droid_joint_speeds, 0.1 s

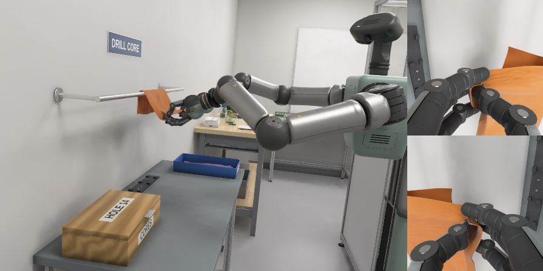R joints 84 33 -74 91 -48 -47 -65, 796 -115 357, 88 9 -46, -46 -4 -89, 0, tips 0 -6 145, 23 -6 144, 0 9 149, -23 -5 144. L joints 69 25 -52 91 -53 -63 -76, 787 97 356, 89 -2 -46, 46 1 89, 0, tips 0 4 144, 23 7 143, 0 -12 149, -23 2 144. Torso joints 784. Base. Camera 360 1383 534, 21 -96 -17, -97 -23 7

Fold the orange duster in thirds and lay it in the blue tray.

[0.16, -0.24, 0.26, -0.28, -0.99, 0.29, 0.48, 1.00, 0.000, 0.000, 0.000, 0.000, 0.000, 0.000, 0.000, 0.000, 0.000, 0.000, 0.000, 0.000, 0.16, -0.33, 0.46, -0.36, -1.36, 0.04, 0.71, 1.00, 0.000, 0.000, 0.000, 0.000, 0.000, 0.000, 0.000, 0.000, 0.000, 0.000, 0.000, 0.000, -0.012, 0.000, 0.000, 0.00]
